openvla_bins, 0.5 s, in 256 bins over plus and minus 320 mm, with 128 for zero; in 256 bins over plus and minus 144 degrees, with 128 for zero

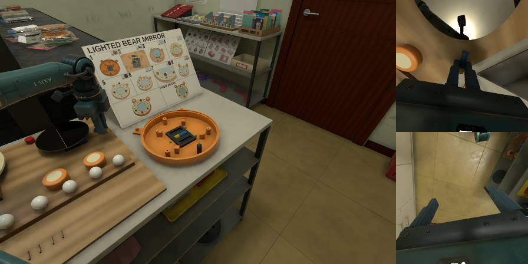R 415 116 239, 0 78 63, -95 -19 23, 110. L -322 -11 650, 0 78 63, 3 -63 77, 13. Base. Head 17 39. Camera 448, 0 -78 -63

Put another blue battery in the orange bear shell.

128 128 128 128 128 128 255 175 119 129 128 114 117 17 128 128 128 128 128
